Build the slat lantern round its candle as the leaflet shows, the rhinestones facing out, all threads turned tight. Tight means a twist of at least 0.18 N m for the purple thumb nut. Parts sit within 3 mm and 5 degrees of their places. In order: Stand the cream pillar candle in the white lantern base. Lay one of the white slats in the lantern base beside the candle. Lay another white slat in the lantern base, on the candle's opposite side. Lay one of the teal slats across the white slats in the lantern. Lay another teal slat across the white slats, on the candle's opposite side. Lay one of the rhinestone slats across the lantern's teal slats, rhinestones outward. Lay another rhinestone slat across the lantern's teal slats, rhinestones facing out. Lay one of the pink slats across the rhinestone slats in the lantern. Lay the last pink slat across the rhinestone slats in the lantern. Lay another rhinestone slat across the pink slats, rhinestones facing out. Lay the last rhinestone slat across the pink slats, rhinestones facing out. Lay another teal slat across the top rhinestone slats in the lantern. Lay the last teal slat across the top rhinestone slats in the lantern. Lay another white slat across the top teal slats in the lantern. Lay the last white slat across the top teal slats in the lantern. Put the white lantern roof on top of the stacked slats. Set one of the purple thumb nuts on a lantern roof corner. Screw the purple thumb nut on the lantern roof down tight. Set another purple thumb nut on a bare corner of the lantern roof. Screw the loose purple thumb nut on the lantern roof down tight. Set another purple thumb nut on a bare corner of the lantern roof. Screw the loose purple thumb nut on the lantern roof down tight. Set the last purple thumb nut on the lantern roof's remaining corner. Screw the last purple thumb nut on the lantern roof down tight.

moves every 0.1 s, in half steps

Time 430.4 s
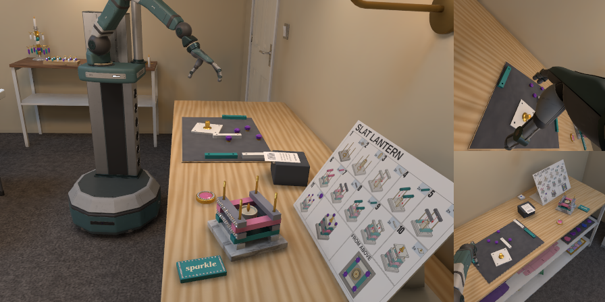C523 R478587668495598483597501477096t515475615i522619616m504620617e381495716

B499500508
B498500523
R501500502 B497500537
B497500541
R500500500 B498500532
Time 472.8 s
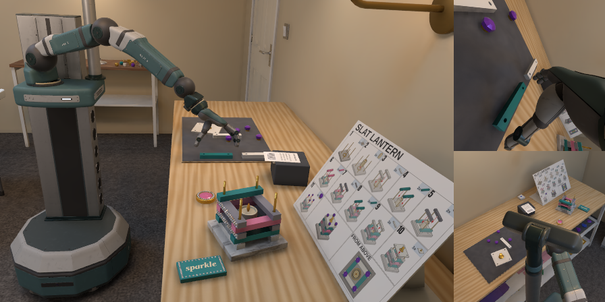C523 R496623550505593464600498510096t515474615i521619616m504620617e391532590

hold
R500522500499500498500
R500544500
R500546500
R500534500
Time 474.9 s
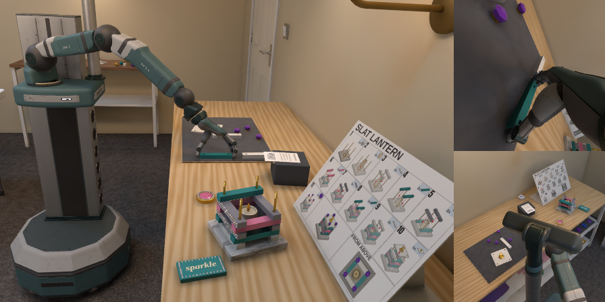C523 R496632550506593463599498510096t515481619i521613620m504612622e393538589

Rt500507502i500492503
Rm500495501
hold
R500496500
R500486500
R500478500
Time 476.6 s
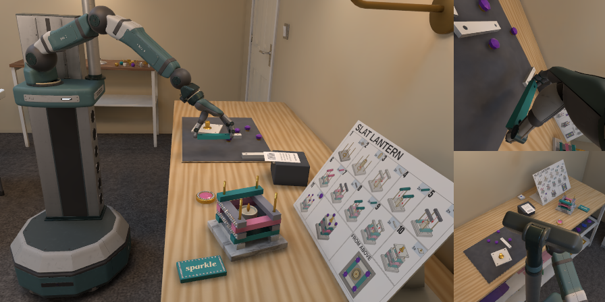C523 R492615560508593463599497514096t516481619i521613620m504612622e387521595

R465450582500488500500t498505501i500492503
R464450584501488502500
R465450586501488502500
R464452584501488502500t499505502i500491504
R464452584501488502500
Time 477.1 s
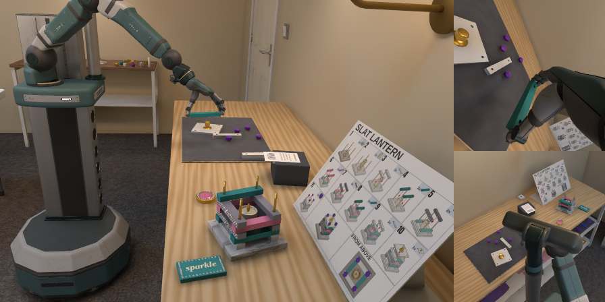C523 R483601582512593464597497525096t515481619i521613620m504612622e377504605

R464454584501488502500
R468458579501488502500
R473464566501490502500
R483478539500494500500
R496492515
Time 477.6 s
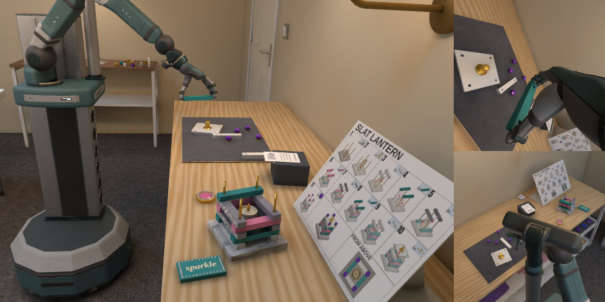C523 R475591600515593466594497534096t515480619i522612621m504611623e367494612

hold
R501500502501500502500
hold
hold
hold
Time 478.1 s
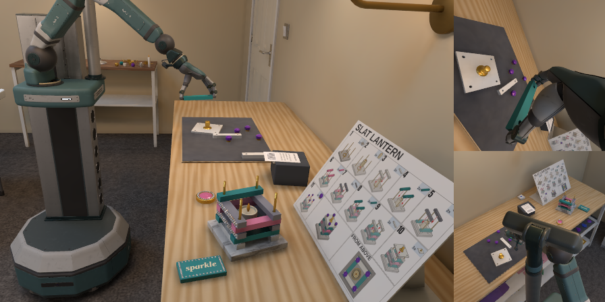C523 R475591600515593466594497534096t515480619i522612621m504611623e367494612

B503500500
B508500500
B515500500
B521500499
B527500499
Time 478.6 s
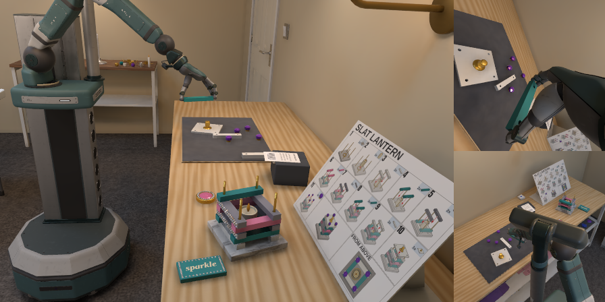C523 R476591594515593466594497534096t515480619i522612621m504611623e368494606

Rt501506502i499492503m501495501 B533500498
B538500498
B543500498
B548500499
B553500499
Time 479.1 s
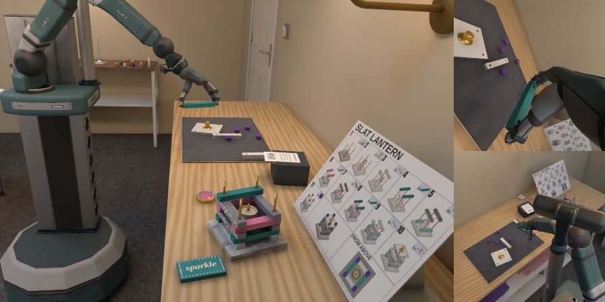C523 R478591570515593466594497534096t516480619i521613621m504611623e370494585

B556500499
B560500500
B564500500
B567500500
Rt498506502 B569500500
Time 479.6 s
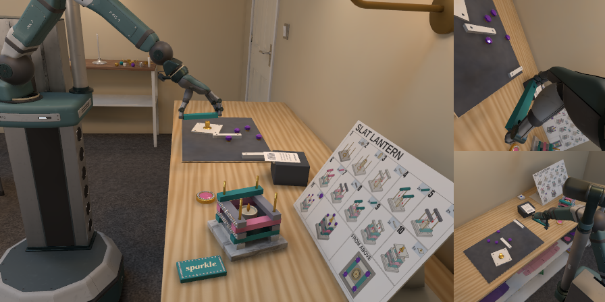C523 R482591536515593466594497534096t516480619i521613621m504611623e374494552

B571500500
B572500500
B573500500
B574500500
B574500500
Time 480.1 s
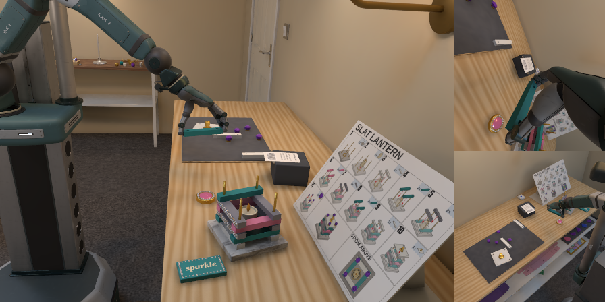C523 R486591497515593466594497534096t515480619i521613621m504611623e378494513

B573500500
B571500499
B570500499
B568500500
B565500500
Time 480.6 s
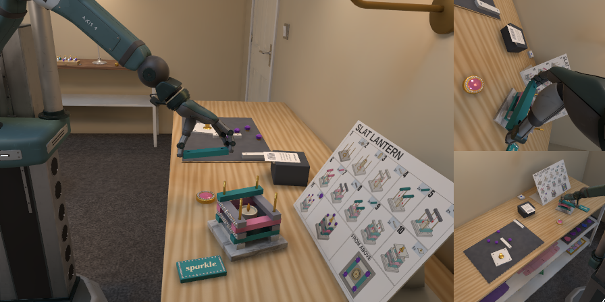C523 R491591458515593466594497534096t515480619i521613621m504611623e382494474

B562500500
B559500500
B555500500
B550500500
B545500500
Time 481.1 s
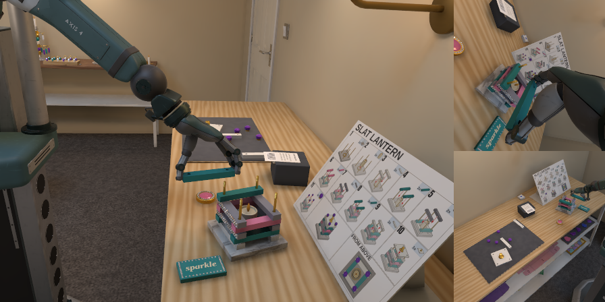C523 R494591429515593466594497534096t515480619i521613621m504611623e386494443

B541500500
B535500500
B529500500
B524500500
B518500500
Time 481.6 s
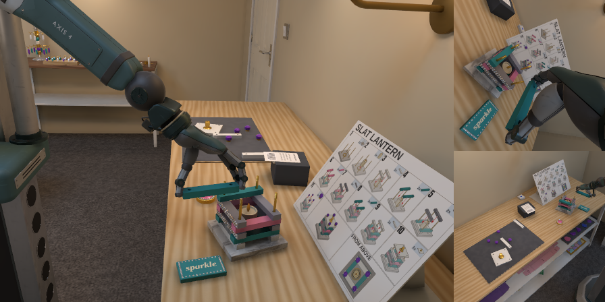C523 R496591412515593466594497534096t515480619i521613621m504611623e387494425

B512500500
Rt500506501m500495501
hold
hold
hold
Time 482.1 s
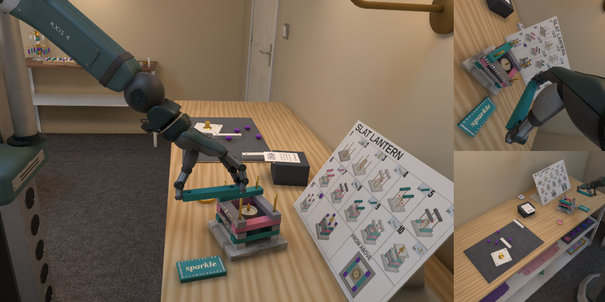C523 R496591410515593466594497534096t516480618i521613621m504611623e388494422

hold
R501480502
R509464506
R534474520501496502500
R562494535501494502500
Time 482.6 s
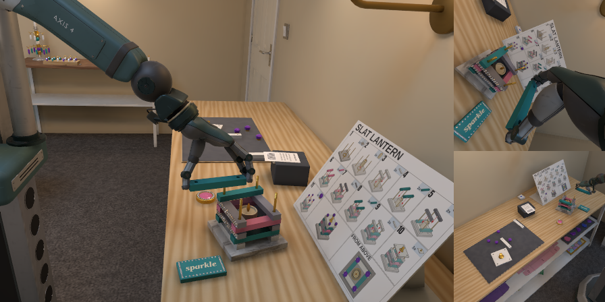C523 R501586413515593467594498535096t516480618i521613621m504611623e388495423

R579512545501494502500
R582522547503494500500
R575526543503494500500
R564528538
R543532526502496499500
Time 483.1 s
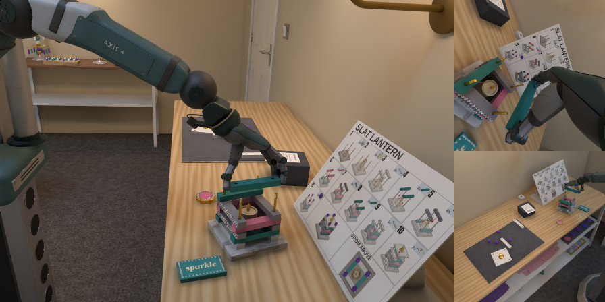C523 R520593424515594469592499540096t516480618i521613621m504611623e404510426

R523532515
R507520507
hold
Rt498505502
hold
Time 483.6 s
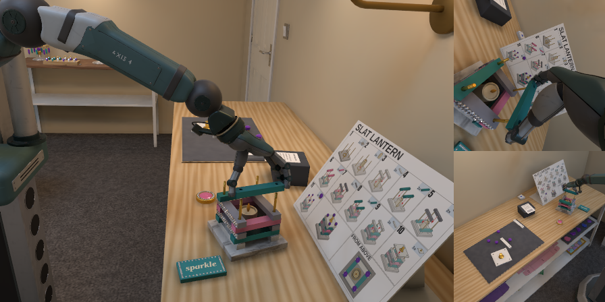C523 R522596425515594469592498540096t515480618i521613621m504611623e407514427

R500500500
R502504499499498498500
R502506499497496495500
hold
R500500500499498498500
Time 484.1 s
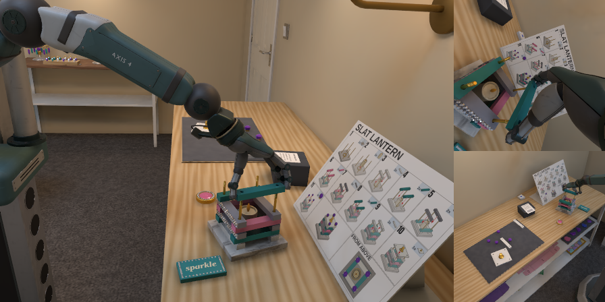C523 R523597425518593468591497542096t515480619i521613621m504611623e407514427

hold
hold
R500502500501500502500
R498504501
R497508500
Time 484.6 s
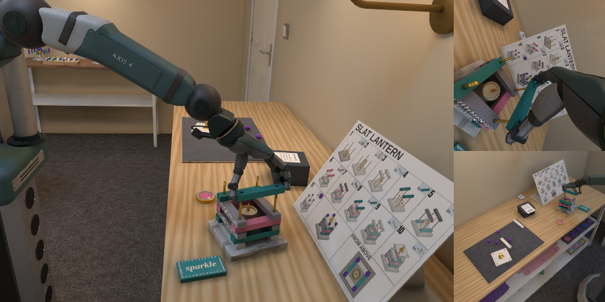C523 R522598425517593468591497542096t515480619i521613621m504611623e407514427

R499510498
R500512500
R500512500
hold
R500502500500500500500
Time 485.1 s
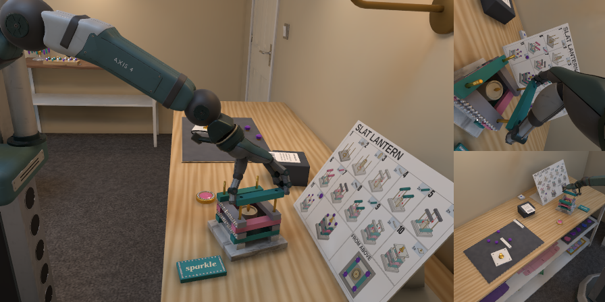C523 R522601425517593468591498542096t515480619i521613621m504611623e408515427

hold
hold
R499514498
R499530498
R500538500
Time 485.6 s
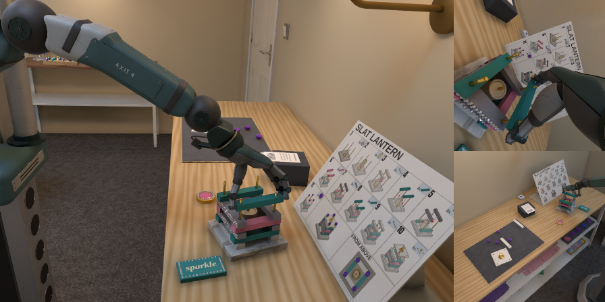C523 R523605425517593468591498542096t515480619i521613621m504611623e409517427

R498536501
R498530501
R500522500
R500512500
hold
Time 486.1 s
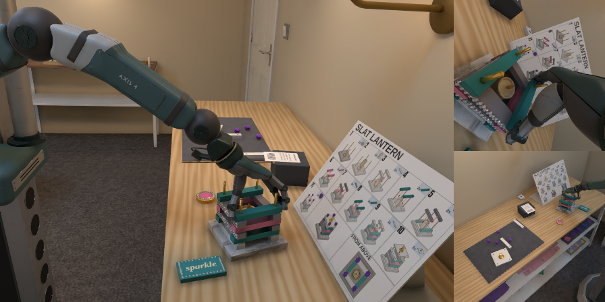C523 R523611425517593468591497542096t515480619i521613621m504611623e411520427

hold
Rt499502501i500496501m500497501
Rt501500500i500500501m501500500
Rt499498499i500502499m500502499
Rt500496498i500503498m500504497
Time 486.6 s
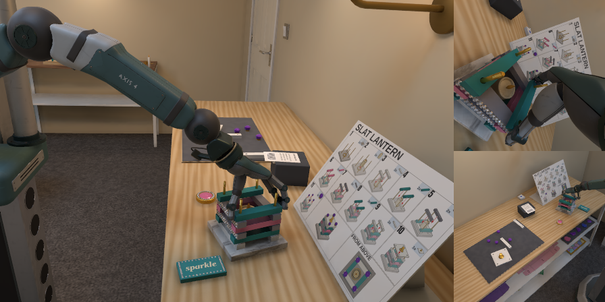C523 R522611425517593468591497542096t515478618i521616620m504613622e411520427

Rt502494496i500504496m500508494
R499502498t503494496i500504495m500507495
Rt498497497i501505493
Rt499501500i501504495
Ri500502498
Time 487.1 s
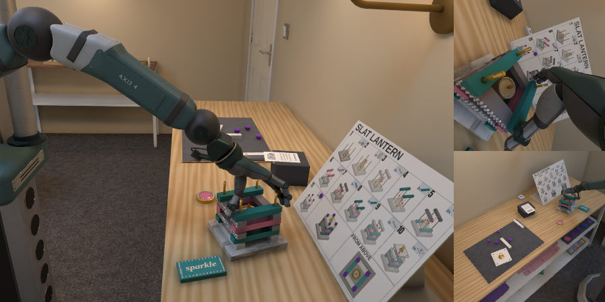C523 R522611425517593468591498542096t515474615i521620615m504620617e411520427

Ri500500501
hold
Ri500499501
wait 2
R500476500
R498450501
R491432504
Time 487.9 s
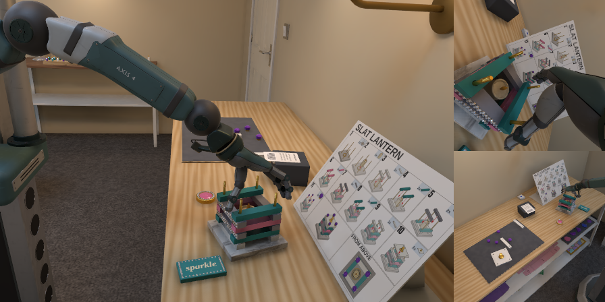C523 R522604425517593468591497542096t515474615i521619615m504620617e409517427

R477428512500498500500
R449448529500496500500
R424476545500492500500
R417500549500492500500
R422514546501492502500
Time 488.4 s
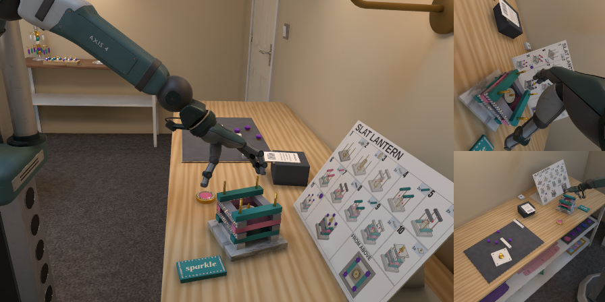C523 R506596435520593469588497547096t515474615i521619615m504620617e397502430

R431518542500492503500
R444514535500494503500
R466506522501496502500
hold
hold
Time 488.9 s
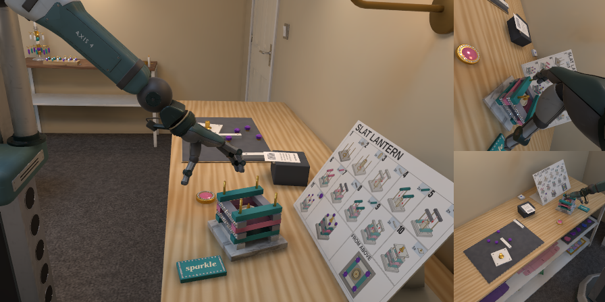C523 R496598440520593470586498550096t515474615i521619615m504620617e391497432

hold
R500500503
B496500500
R500500500 B490500500
B482500501
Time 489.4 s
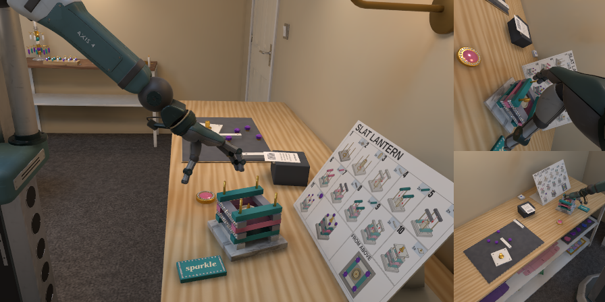C523 R496598443520593470586498550096t515474615i521619615m504620617e391497434

B475500502
B468500502
B462500503
B455500503
B450500504
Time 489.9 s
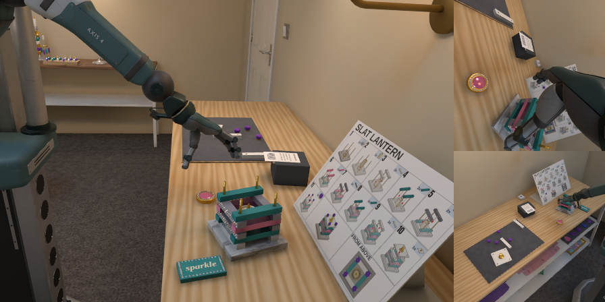C523 R494598465520593470586498551096t515474615i521619615m504620617e389497453

B445500504
B440500504
B436500504
B433500505
B431499505
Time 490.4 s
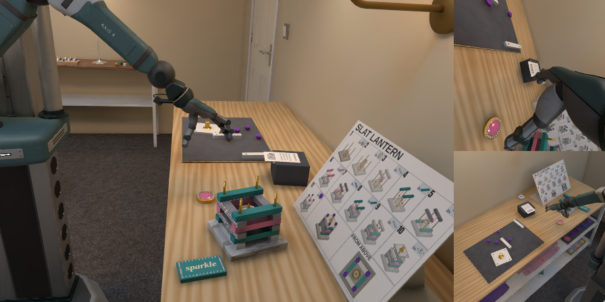C523 R489598501521593470585498552096t515474615i521619615m504620617e385497486

B429499505
B428500504
B428500503
B428500505
B429499505
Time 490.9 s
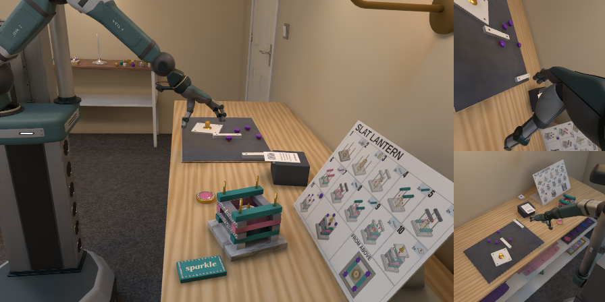C523 R484598543521593471584498554096t515474615i521619615m504620617e380497526

B431500505
B434500503
B438500503
B442500504
B447500504
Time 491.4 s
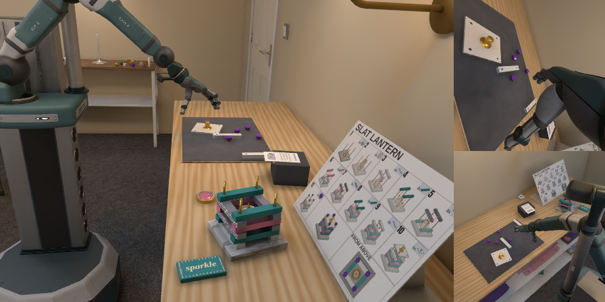C523 R479598578522593471584498555096t515474615i521619615m504620617e375497561

B452500504
B458500503
B465500502
B471500502
B478500502
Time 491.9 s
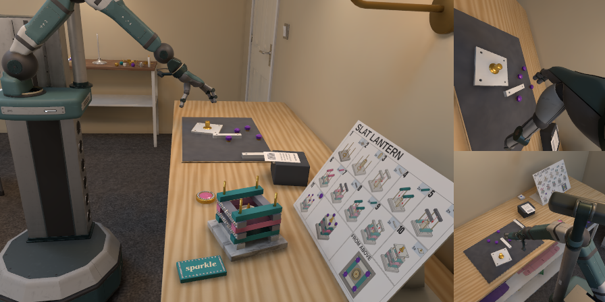C523 R475598600522593471583498556096t515474615i521619615m504620617e371497583

B485500501
B493500501
hold
hold
hold
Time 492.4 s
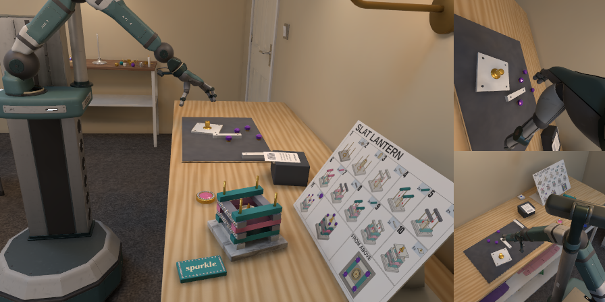C523 R475598603522593471583498556096t515474615i521619615m504620617e371497587

hold
R509484499503504500500
R522474499507508503500
R542496500513516505500
R558528498517524507500
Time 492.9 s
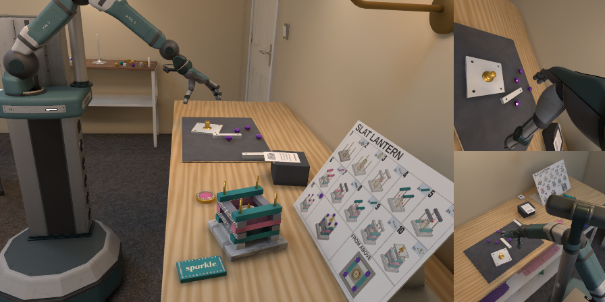C523 R481597603517596476588497548096t515474615i521619615m504620617e373499587

R568550498520528508500
R566556500520528508500
R566556500521528505500
R566556500521528505500
R562558500519526506500
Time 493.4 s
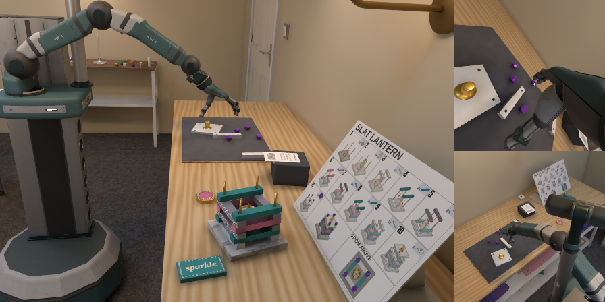C523 R499612603505600492597497523096t515474615i521619615m504620617e389518588

R556556499516522506500
R542550500511516502500
R524542500507510500500
R510524500
R503508500502502499500
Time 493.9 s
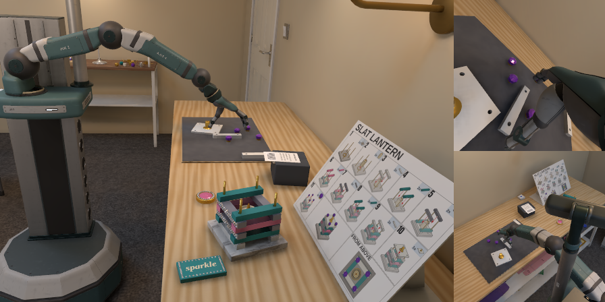C523 R506623603502600500599498512096t515474615i521619615m504620617e397535588

hold
hold
R497520500
R497542500
R499546498
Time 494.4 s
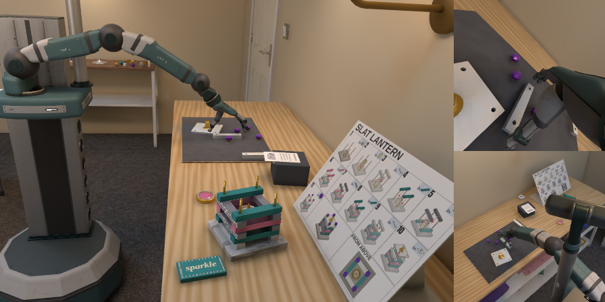C523 R506629603502600500599498512096t515474615i521619615m504620617e398537588

R499534498
R499518498
R500506500
hold
hold
Rt500502502i500496504m500495504
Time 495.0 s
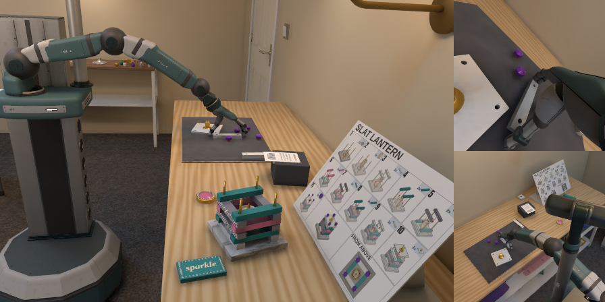C523 R506632603502600500599498512096t515474615i521619616m504620617e398540588

Rt500505503i500496504
Ri500494504m500495504
Ri500490505m500494503
Rt500502501i500491505m500494503
Rt500498499i500497501m500494503
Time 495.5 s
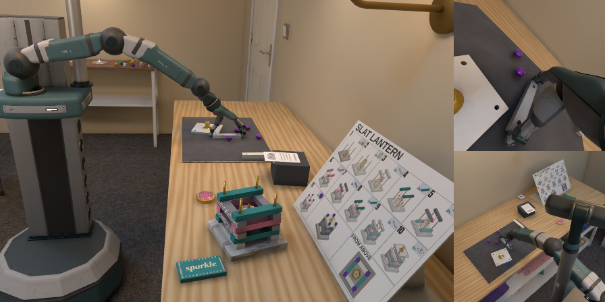C523 R506632603502600500599498512096t515477617i521612621m504611623e398540588

Rt500497498m500495503
R497502500500500500500t500503501i500494502m500500499
Rt500509503i500492503m500500499
Rt500513505i500491504m500499499
Ri500490504m500497501
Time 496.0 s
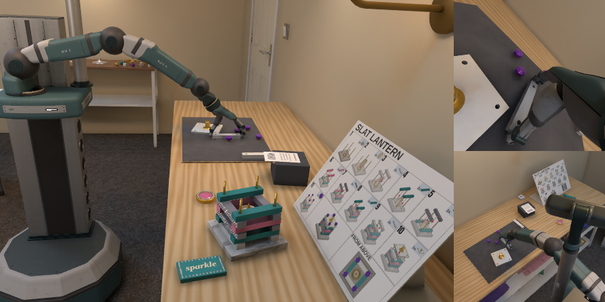C523 R506632603503600500599497512096t516480618i521612621m504611623e398540588

Rt499508503m500496501
hold
hold
R500492500
R500482500
R500478500
